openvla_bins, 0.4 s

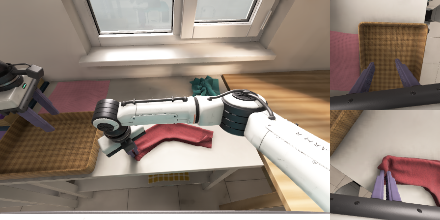R -121 163 536, 5 58 81, 81 -50 31, 6. L -392 34 480, 0 61 79, 24 77 -59, 60. Base. Head 0 52. Camera 1298, 0 -62 -79

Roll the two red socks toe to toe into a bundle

127 123 123 128 127 129 12 128 128 128 128 128 128 120 128 128 128 128 128
